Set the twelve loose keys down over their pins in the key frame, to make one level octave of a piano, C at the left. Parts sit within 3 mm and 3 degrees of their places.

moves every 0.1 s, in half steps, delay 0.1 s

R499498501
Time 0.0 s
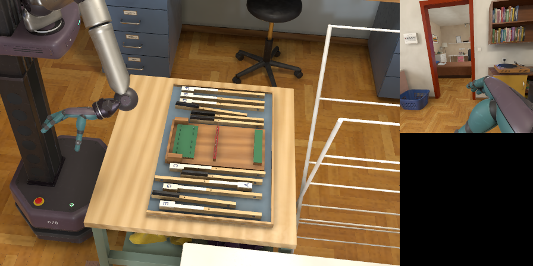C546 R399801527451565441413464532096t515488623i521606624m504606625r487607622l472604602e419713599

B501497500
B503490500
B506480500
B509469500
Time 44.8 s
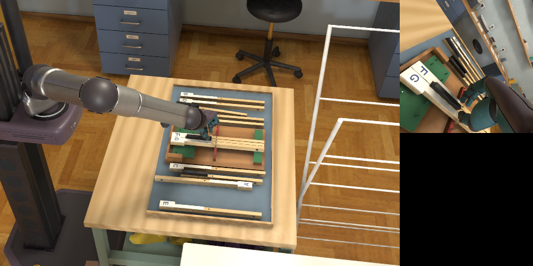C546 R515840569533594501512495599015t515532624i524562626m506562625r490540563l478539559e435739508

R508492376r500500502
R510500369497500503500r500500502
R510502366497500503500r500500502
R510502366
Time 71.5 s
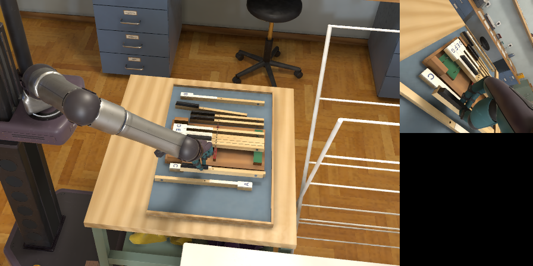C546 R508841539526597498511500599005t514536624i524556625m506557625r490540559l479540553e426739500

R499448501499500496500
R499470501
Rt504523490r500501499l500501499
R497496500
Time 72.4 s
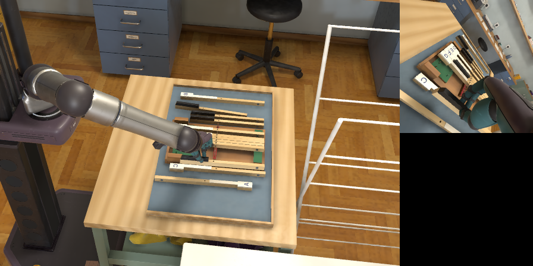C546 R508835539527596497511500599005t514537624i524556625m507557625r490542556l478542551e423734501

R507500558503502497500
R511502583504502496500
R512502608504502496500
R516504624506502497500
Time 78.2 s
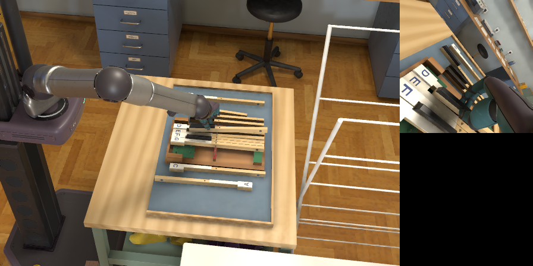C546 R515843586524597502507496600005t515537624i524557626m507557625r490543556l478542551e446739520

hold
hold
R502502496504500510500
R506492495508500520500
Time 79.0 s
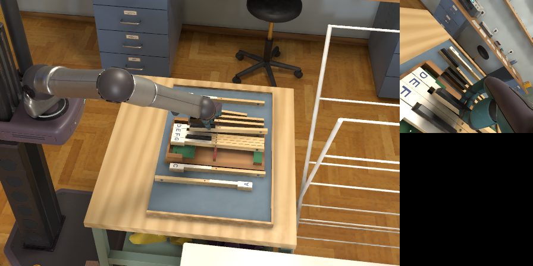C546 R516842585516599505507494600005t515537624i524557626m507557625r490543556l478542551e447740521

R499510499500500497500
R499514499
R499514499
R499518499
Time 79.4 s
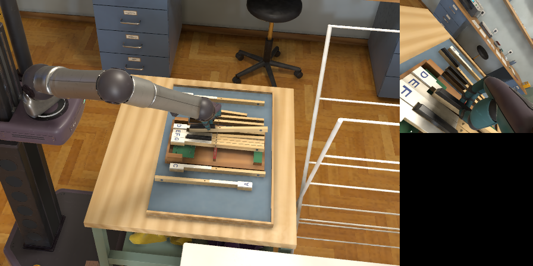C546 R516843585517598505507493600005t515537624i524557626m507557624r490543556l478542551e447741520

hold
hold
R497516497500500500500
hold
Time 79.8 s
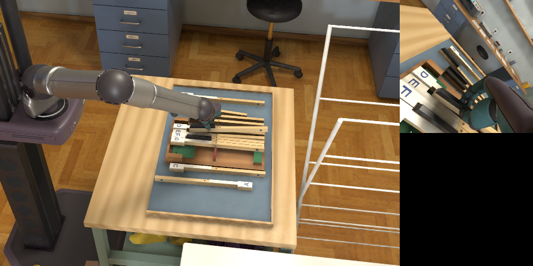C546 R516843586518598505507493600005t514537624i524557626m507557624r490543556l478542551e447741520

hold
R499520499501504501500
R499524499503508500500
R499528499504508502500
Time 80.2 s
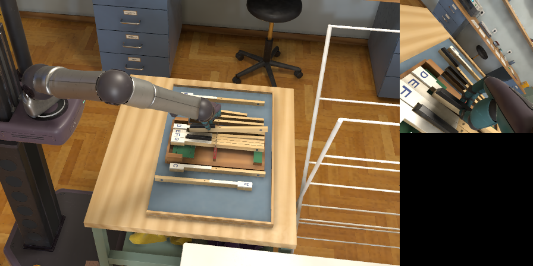C546 R516844586518598506509492599005t514537624i524557626m507558625r490543556l478542551e447742520

R500528497
R500528497501502504500
R500528497
R500526497498500504500
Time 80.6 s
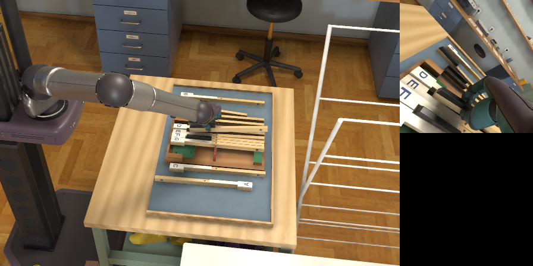C546 R516846586517598507512491599006t512537623i524557626m507559625r490543556l478542551e447744519

R499522499
R500516500500500503500
hold
hold
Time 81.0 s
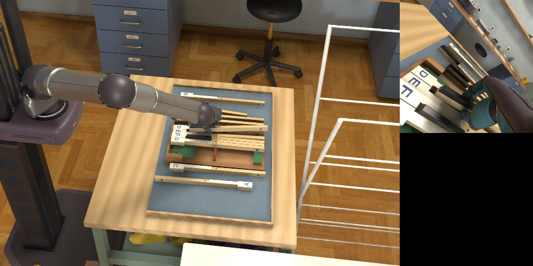C546 R516847586515599507512492599006t512537623i524557626m507559625r490543556l478542551e448745520

hold
R499502499
R499492499
R499482499
R497472500
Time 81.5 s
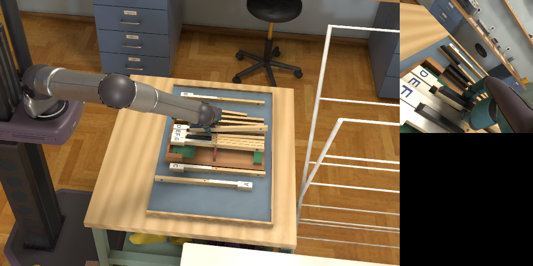C546 R516847585515599506512492599006t512537624i524557626m507559625r490543556l478542551e448744520

R497466500t505516495i498491497m498490496
R497464500
R499464501
R500464500t505518494m500491496
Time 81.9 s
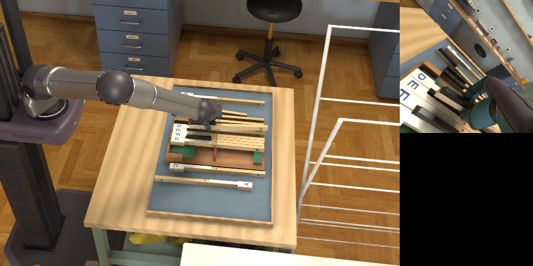C546 R516842585515599507512492599007t513535624i524557626m506558626r490543556l478542551e446740520

R497468500
R499474499
R497482500
hold
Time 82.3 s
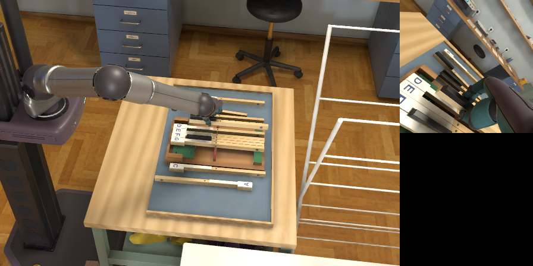C546 R516836585515599507512492599007t513535624i524557626m507558626r490543556l478542551e444737520

hold
hold
R499494499499500496500
R497490500497500494500
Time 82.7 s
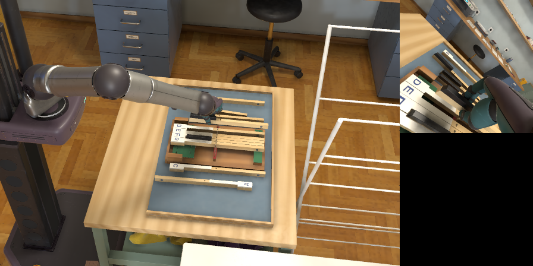C546 R516836586515599506512492599007t513535624i524557626m507558626r490543556l478542551e444736520

R497482500496500490500
R494476500495500486500
R494470500494502481500
R494466500494502479500
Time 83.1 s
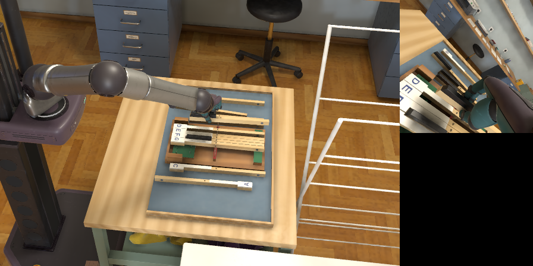C546 R516832585523597504512494599007t513535624i524557626m507558626r490543556l478542551e441733520

R494464503492502477500
R494466500492500477500
R493470487491502478500
R492478467494504481500t503518494i498492497
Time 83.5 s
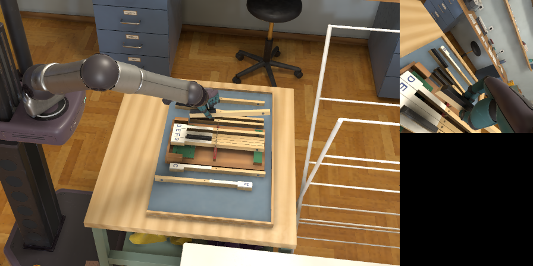C546 R516826585535594499512497599007t513536624i524557626m507558626r490543556l478542551e436727519

R490492444496504487500
R489504429499504493500
R489514417499506499500
R490516415500506500500e469510460
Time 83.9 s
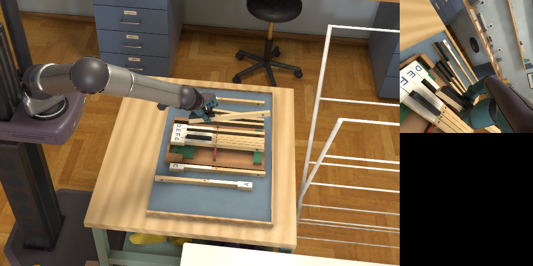C546 R515826574540591496515498599007t513536624i524557626m507558626r490543556l478542551e430727513

R488516413500506500500e469512460
R488516413500506500500
R488518413499506499500
R488518413499506499500
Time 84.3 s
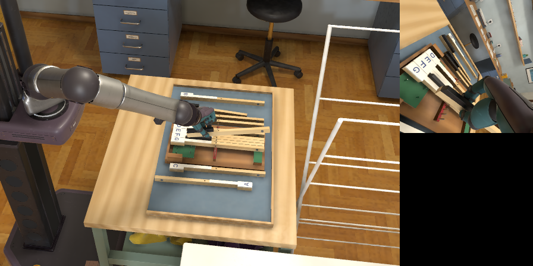C546 R513829559540591495518498598007t513536624i524557626m507558626r490543556l478542551e425730506

R487518414500506500500
R488516416500506500500
R488516416500506500500
R490516415500506500500
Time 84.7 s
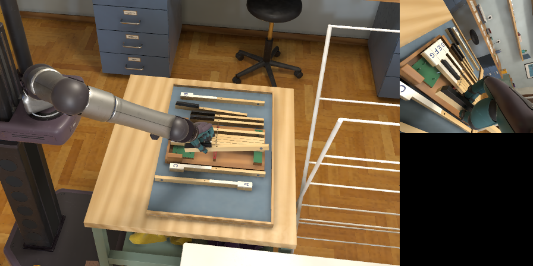C546 R511833544540591493522498598007t513536624i524557626m507558626r490543556l478542551e419733499

R488518413500506500500
R488518416499506499500
R489524420499506499500
R490532430500506500500
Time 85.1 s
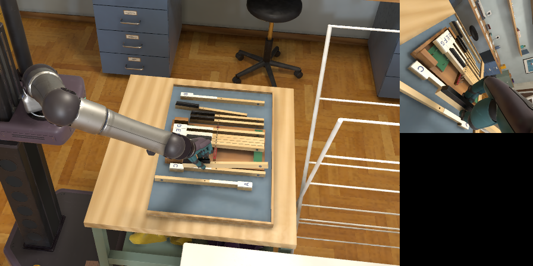C546 R510836529540591492525498597007t513536624i524557626m507558626r490543556l478542551e414738494

R492542450
R494548473
R498542491t502518493i498493497m499491495
R499532499
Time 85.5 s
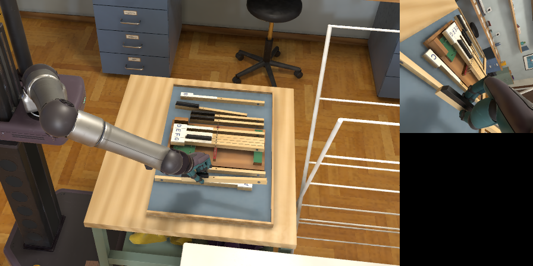C546 R509844522539591492527497596007t513536624i524557626m507558626r490543556l478542551e413745490

R499516501
hold
hold
hold
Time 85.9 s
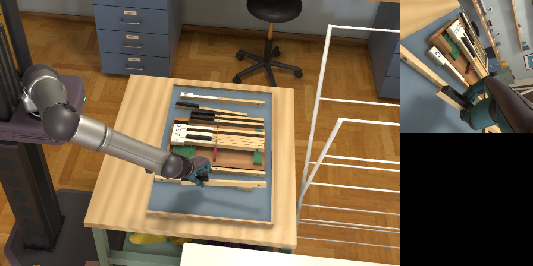C546 R509846522540591491527497596007t512536624i524557625m507559625r490543556l478542551e414746490

hold
hold
R498498504
hold
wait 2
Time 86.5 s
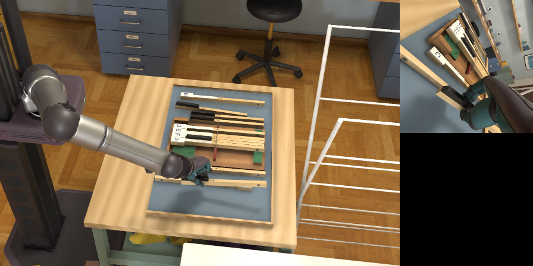C546 R509846522540591491527498596007t512536624i524557625m507559625r490543556l478542551e414746490

hold
R497508500499500499500
R496518501
R496526501
R496526501
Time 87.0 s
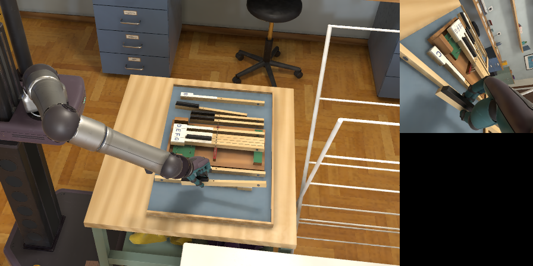C546 R509848522540591491527498596007t512536624i524557625m507559625r490543556l478542551e414748489

R499526501i499494498
R499526501
R499528501
R499526501
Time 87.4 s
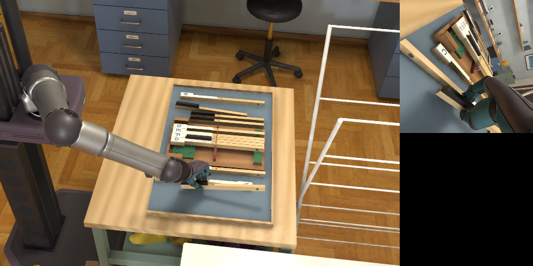C546 R509853522540591491527498596007t512536624i524557625m507559625r490543556l478542551e415752488

R499522501
R499516501
R499510501
hold
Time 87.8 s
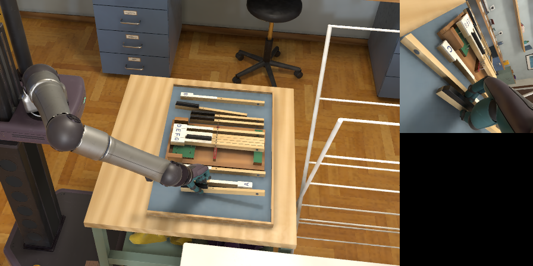C546 R509857522540591491527498596007t512536624i524557625m507559626r490543556l478542551e416754488

hold
Rt503517494m498489495
hold
Rt503513496i499495499m499492496
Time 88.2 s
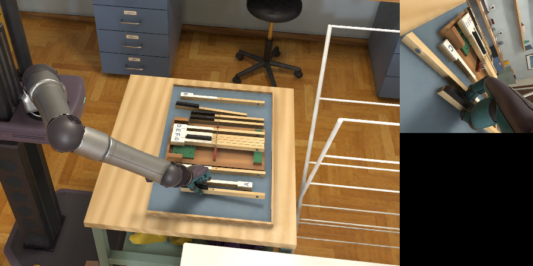C546 R509858522540591491527498596007t512536624i524557625m507559626r490543556l478542551e416755488

Rt501505499i500498500m500497499
Rt500499500i500501500m501501500
Rt500497500i500503500m501504500
Rt500497499i500504499
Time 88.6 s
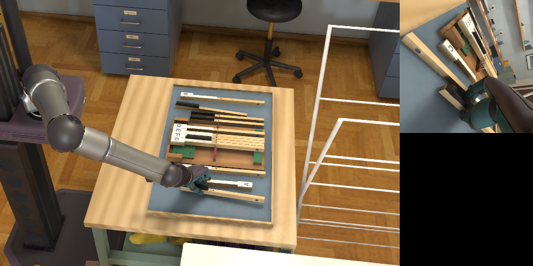C546 R509858522540591491527498596010t512534624i525558626m507560626r490543556l478542551e416755488

hold
Rt500499500i500502500
Rt501499501m499500500r500499502l500499501
R499496501t502500501i499500500r500498506l501498505
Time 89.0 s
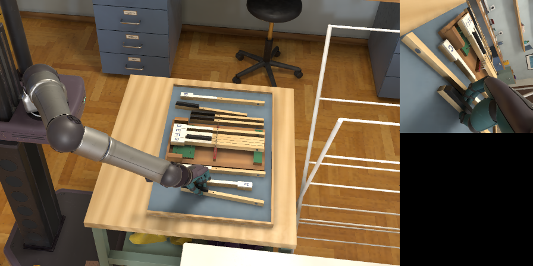C546 R509858522540591491527498596015t513532624i525562626m507563626r490543556l478542551e416755488

R499484501r500499505l500498504
R499466501t502500500r500497505l501498506
R499444501m500499500r500498504
R499428501l501499504
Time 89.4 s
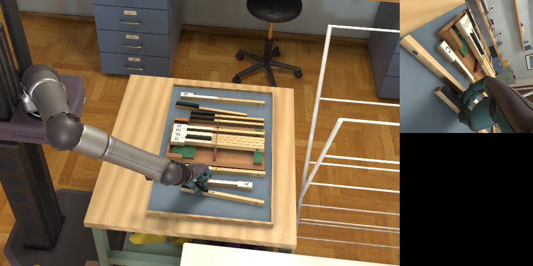C546 R509853522540591491527498596015t515532624i524562625m507563626r490539563l478539557e415751489

R499420501500498503500e493434522
R499422501501496507500r500501501e500436527
R501444501501486516500r500501501
R503474500502478523500r500501501
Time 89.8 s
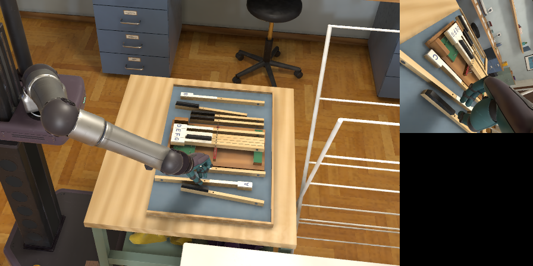C546 R509840522537593492524499597015t515532624i524562625m507562626r490540565l479539559e415741493

R503512500502474526500
R503538500500478524500
R501548501499484517500
R500544503
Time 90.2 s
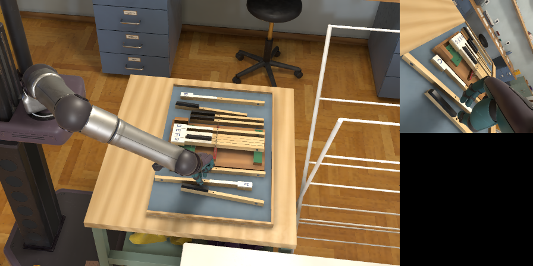C546 R509845523524597497511500599015t515532624i524562625m507562626r490540566l479539559e424744496

R499528501
R499514501
hold
hold
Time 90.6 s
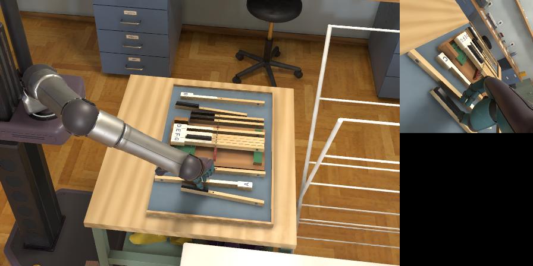C546 R509849523523597497509501600015t515532624i524562625m507562626r490540566l479539559e426747496

hold
R497500500500504500500t500498500i500502500m500502500
R499502499501508501500
R499504499501510501500
R501504499501512499500
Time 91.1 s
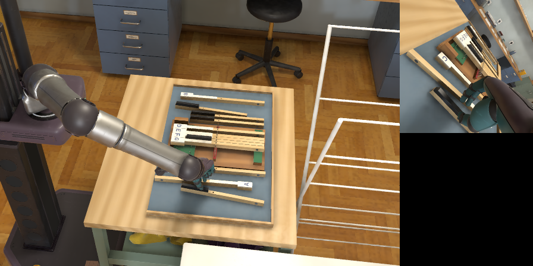C546 R509849522522597497513500599018t515530624i524563625m507564626r490540566l479539559e425747496

R500504500501512499500
R500504500500512500500
R500510500500510500500
R500516500500508500500
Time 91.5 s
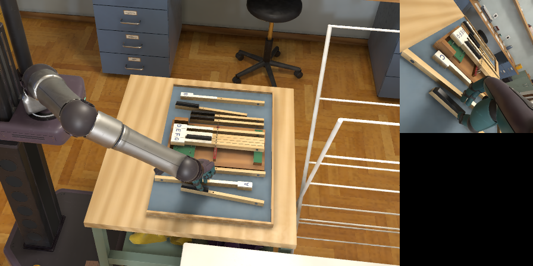C546 R509850522522597496520500598019t515530624i524564625m507564626r490540566l479539559e425747495

R500526500500506500500
R500530500
R499522501
R499510501
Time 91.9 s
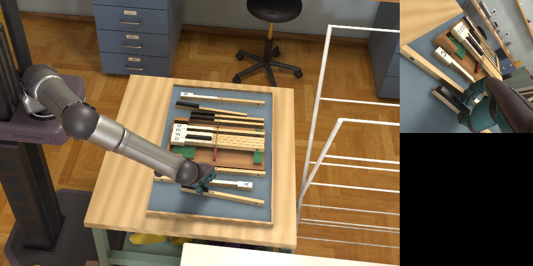C546 R510855522522597495522500597019t515530624i524564625m507564626r490540566l479539559e426750495

hold
hold
Rt500505500i500495500m500494500
hold
Rt500505500i500495500m500494500
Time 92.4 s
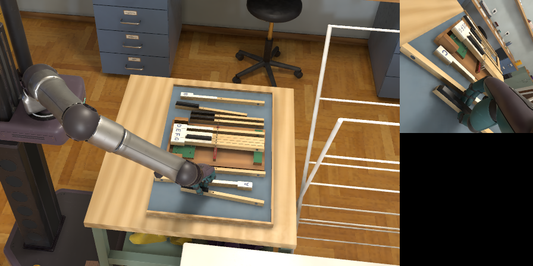C546 R509855522522597495522500597012t515533624i524560625m507560626r490540566l479539559e426750495

Rt500505500i500495500m500494499
Rt500499500i500495500m500499499
Rt500505498i499498499m499497498
Rt501515495i498495498m499493497r500500498l500501498
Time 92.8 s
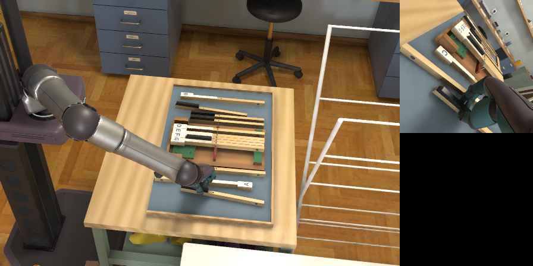C546 R509855522522597495522500597009t515533625i524557626m506557625r490540566l479539559e426750495

Rt503524491i498492496m499490496r500500497l501500497
R499496501t503524490i498490495m499489495l501500497
R499486501t503524490i498489495m499488494r500500497l501501497
R499470501500500497500t503523491r500500497l501501497
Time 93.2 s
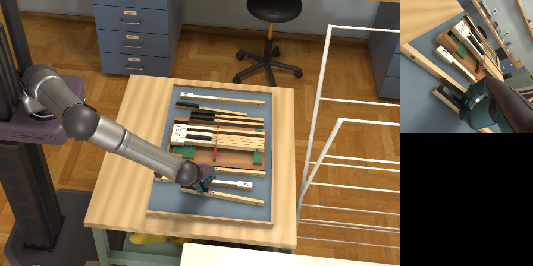C546 R510855522522597495522500597005t515537624i523557625m505557625r490540562l479539556e426750495

R499450501499500496500
R499434501499500496500r500501497l500500498
R499424501499500496500
R497422500500500494500r500501497l500500498
